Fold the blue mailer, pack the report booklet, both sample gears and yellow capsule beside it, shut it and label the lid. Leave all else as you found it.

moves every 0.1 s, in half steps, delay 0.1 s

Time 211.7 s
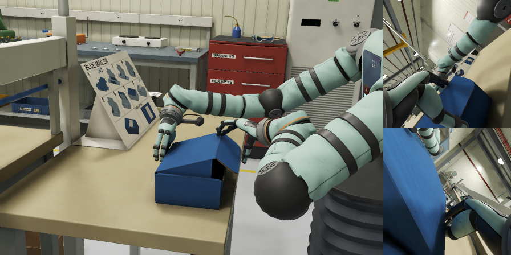C517 R482599505484591462481460411007t513529604i517549605m503549605e563570554 L528587501458582540559558444080t513511602i518418606m504415606e538569399

Lt500496501i500502501m500501500
Lt500496501i500503501m500502500
Lt500496501
L496496499505500507500t500496501i499504501m500502500
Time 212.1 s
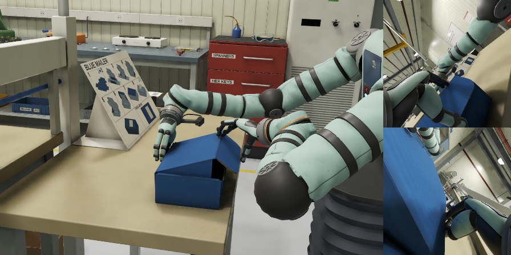C517 R482599505484591462481460411007t513529604i517549605m503549605e563570554 L528587501458582540559558444075t513506603i518421607m504416606e538569399

L486494499513500515500t499503500i500491497m500496499
L478490499513500513500t498506500i500486496m500494500e497492487
L471486500506500508500t500507499i500485495e487480493
Ri501500500 L469484503t499505499i500491497m500497500
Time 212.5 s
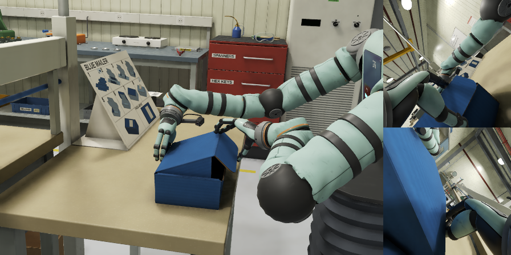C517 R482599505484591462481460411007t512529604i517549605m503549605e562570554 L524586501452575546554566448080t513510603i518413605m504412606e538568397

L470484505i500499500
Rt501501500 L470490505i500503501
L468494505498500500500t498497500
L479496503t498496501
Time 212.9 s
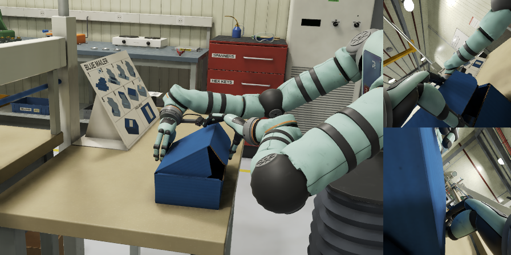C517 R482599505484591462481460411007t512529604i518549605m503549605e563570554 L517584502452575546554566448080t514515602i518410604m504411606e535564397

Lt498495501
L500496500
Ri499500500 Lt497495501
Lt497495501
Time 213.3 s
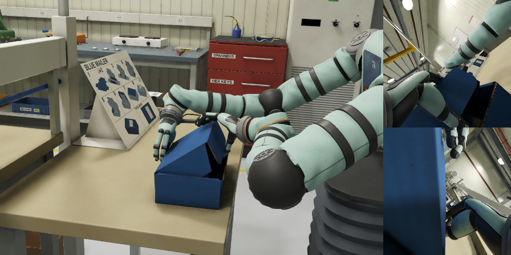C517 R482599505484591462481460411007t513530604i518549605m503549605e563570554 L515584503452575545555566448080t514512602i518411604m504411606e535563397

Rt501500500 Lt497495501
Lt498495501
Lt498495501
L500498502497500497500t498495501
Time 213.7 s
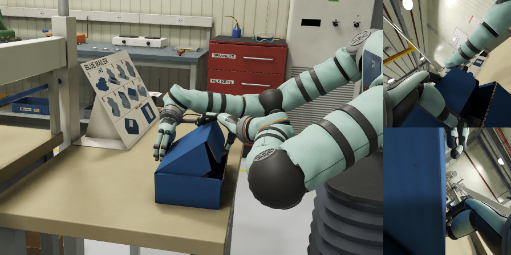C517 R482599505484591462481460411007t513530604i517549605m503549605e563570554 L515584503452575545555566448080t513508603i518411604m504411606e535563397

Ri501500500 L497502505489500487500e483474512
Rt501499500 L494506509480500479500t498498500
L491508510475502476500
L494510509475502474500t499498500
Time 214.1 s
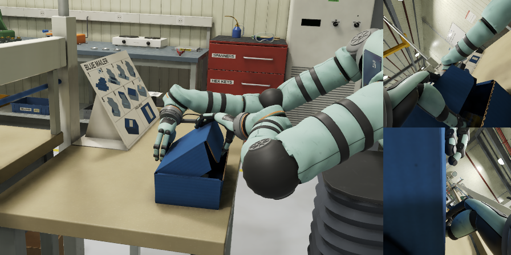C517 R482599505484591462481460411007t513529604i518549605m503549605e563570554 L513585503461585536561553442080t512507603i518409603m504411605e531557401

Rt501500501 L496510509475500474500i500504502
Ri500500501 L498512510473500473500t499498500
L498518508472502471500i501509504e476454535
L501518506475502474500i502512505m501505501
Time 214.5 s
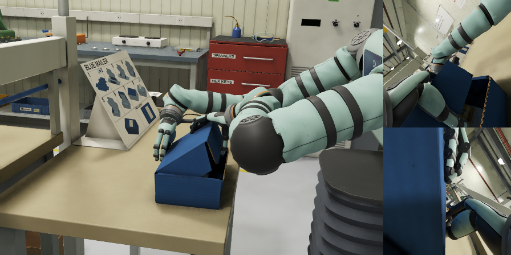C517 R482599505484591462481460410009t512528605i518549606m503549605e562570554 L513588504477595521569531435080t515509603i516403601m503406604e526549407

L501508504485502484500i502511504m501505501
Rt502501499i500499499 Lt497498500
Ri500499499 Lt496497500i501507502m500501500
Rt501501499i500499499
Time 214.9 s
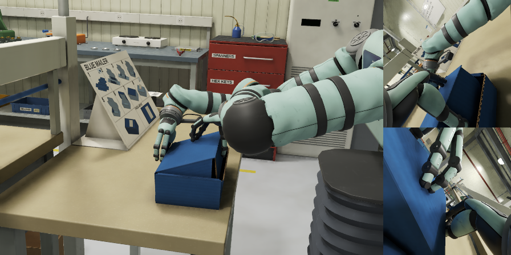C517 R482599505484591462481460411007t513529605i518549606m503549605e563570554 L513589505486598513571519433080t515509603i518411604m504411605e525546409

L506504499493500494500
L516510500485500486500t495497500m500499500
R504498499 L529516500478500479500
R511498498500498500500 L535516498480502479500
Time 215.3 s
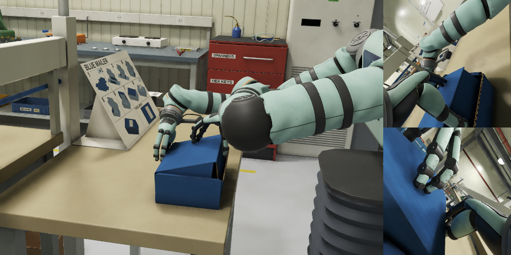C517 R482599505484591462481460410006t513530604i518548605m503549605e563570554 L515591505493600507573510432080t512507603i518412605m503410605e524544413

R515496499498496500500t500499500i500501500 L533510497485502484500t500502501
L521504499t502504501i500501500
Rt499499500 Lt503504500i499497499m500503501
R502498498 Li499495499
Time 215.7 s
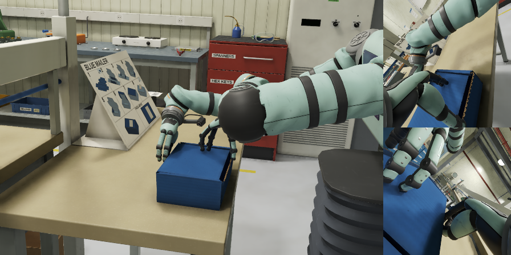C517 R484599505485591461482459411007t513530604i518549605m503549605e563571555 L520593504502600498573498431080t511509603i519417606m503408604e523543415

Lt501501500i499495499m501504501
Li500497499
Lm501505501
hold
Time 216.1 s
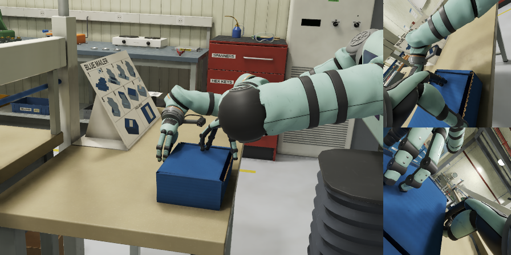C517 R484599505485591461482459411007t513529604i518549605m503549605e563571555 L520593504502600498573498431080t512511603i518412605m503408605e523543415

R502496500 Lm501506502
hold
Lm501506502
Lm501507502
R504496501t500498500i500502500m500502500 Li500499500m501507501
R506474518501504496500 L501484486498502500500t500498501i500501500m501504501
R510444539502510492500 L497458467498504500500t500486503i500507502m500507501
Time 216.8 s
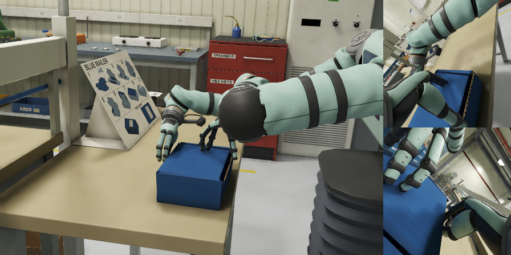C517 R484598505485591462482459411009t513529604i518550605m503550605e564571557 L520593504502600498573498431080t512510603i518414605m504411606e523542414

R523434561499522494500t500497500i500503500m500503500 L490454434500508500500t501471504i499518503m500509501
R540442575495538497500t500498500i500502500m500502500 L484470398500512500500t501500500i500498499m500500499
R559458585489552504500t500495500i500505500m500505500 L482480379500516500500t500508498i500493498m500498499
R571470592486562509500 L481482375502516500500
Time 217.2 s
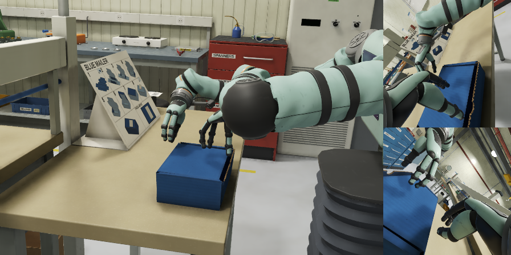C517 R490586520480591464460459418014t512526604i518553605m503553605e578576573 L517586487501600498567498426063t513496607i517422607m504417606e527535392

R577476595485566513500e641560547 L479484374502516500500t500511497i500492498m500495499
R577480595484566515500t500501500i500499500m500499500e639558519 L479484376500516502500m500496500
R580482592490556506500t501506499i500497499e623534518 L479484376500516500500
R585484587502542492500t500501500i500501500m500499500e600502531 L479484374500516500500
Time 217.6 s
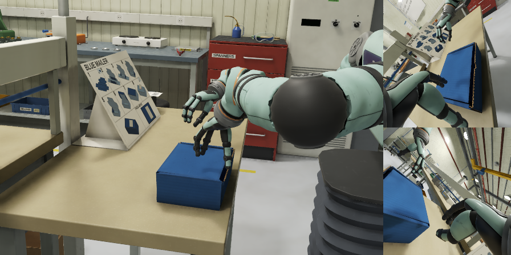C517 R506581541455585471432447450020t512523604i518555605m503556605e608587581 L513582460500600499558499418080t513510603i517411604m504411605e544526366

R585488575516518473500t500504500i500496500m500495500e563456564 L478484374500516502500
R586494563527492455500t500502501i500498501 L477486376500516500500
R586496555533478444500i500496500m500495500 L483488414500510500500
R585496552534474440500t500501500m500499500 L492492465
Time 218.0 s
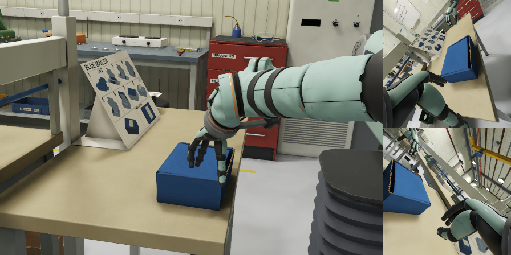C517 R525579557475596487419472449012t513527604i518553605m503551605e618570599 L508579433500600500548500412080t513511603i517411604m504410605e560516355

R559496538524482456500t501514495i499490497m500495498
R525494518t500502500i500498500m500499500 L500498498500500500500
Rt501510497i500495498m500497499
Rt502517492i500490495m501494497
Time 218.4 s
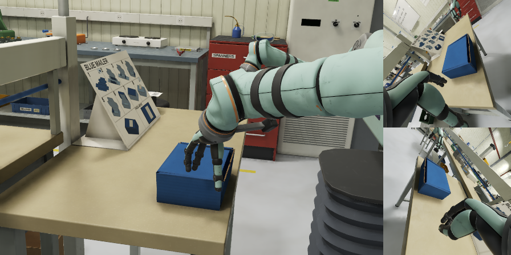C517 R536579563499600500421499439001t513534603i517547604m503548604e618557605 L507579431500600500547500412080t513511603i517411604m504410605e561515355

Rt500496501i500502501m500501500
Rm500503501 B501496500
B505487501
B509475502
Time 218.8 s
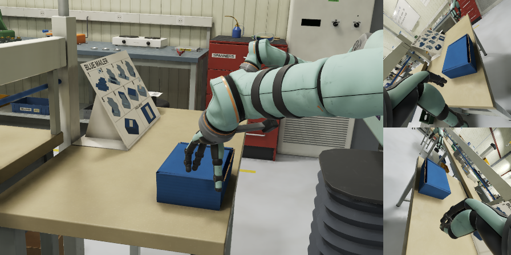C517 R536579564499600500421500439003t513533603i518548605m504548604e617557608 L508579432500600501547501412080t513511603i517411604m504410605e560515357

B512464503
B516455504
B518448505
B520443505
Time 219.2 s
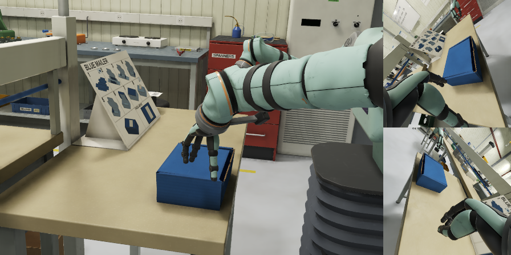C517 R532579582500600500422499438007t513530604i518549605m503549605e613557628 L505579449500600500548500412080t513511603i517411604m504410605e559515376

B521441505
B520442505
B519445505
B517451505
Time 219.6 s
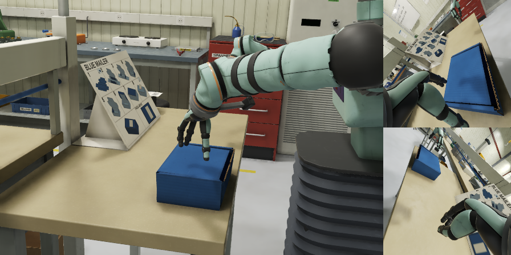C517 R527579608500600500423499437007t513530604i518549605m503549605e607557654 L502579475500600500549500413080t513511603i517411604m504410605e557515402

B514458504
B511468503
B507479502
B503491501
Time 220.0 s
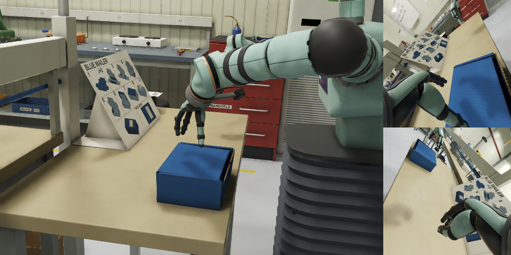C517 R523580625500600499423499436007t513530604i518549605m503549605e603557670 L500579491500600500550500414080t513511603i517411604m504410605e556515417

hold
hold
hold
hold
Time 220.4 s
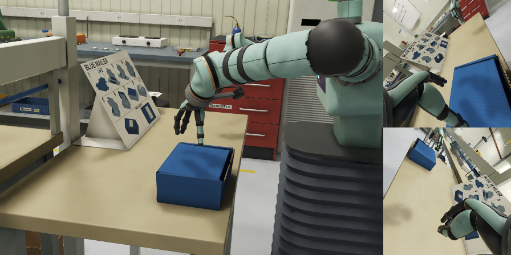C517 R523579624499600500424500436007t513530604i518549605m503549605e603557670 L500579491500600500551501414080t513511603i517411604m504410605e556515417

hold
hold
hold
hold
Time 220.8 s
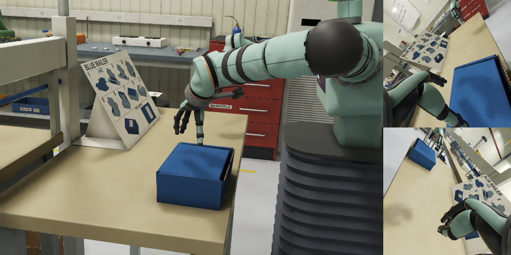C517 R523579625500600500423499436007t513530604i518549605m503549605e603557670 L500579492500600500551500414080t513511603i517411604m504410605e556515417

R465500537494514517500t500494500i500506500m500506500
R429504578488528536500t500496500i500504500m500504500
R419508592486534542500t500491500i500509500m500508500
R419508592486536542500t500497500i500503500m500502500e497578450
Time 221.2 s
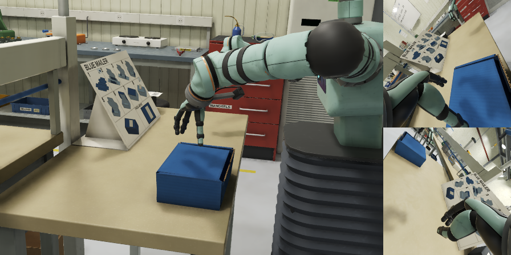C517 R512580635483598494417482447014t513526604i518553605m503553605e605567665 L500579491500600500551500414080t513511603i517411604m504410605e556515417

R420508590486534544500t500493500i500507500m500507500e482574445
R418508590488534544500t500497500i500502500m500503500e470564444
R418508590488536542500t500492500i500507500m500508500e458554443
R418508588488538542500t500490500i500509500m500509500
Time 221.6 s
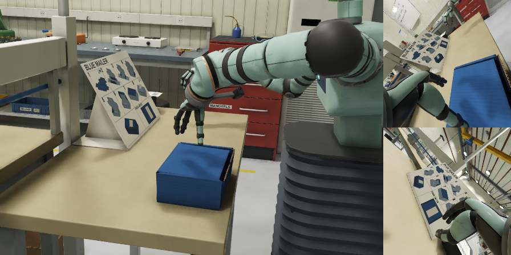C517 R493582655451587492417451472026t513520604i518559605m503559605e599580654 L500579491500600500551500414080t513511603i517411604m504410605e556515417

R418510588488538544500
R425516585490536545500
R460538569494540546500
R497558549498542545500
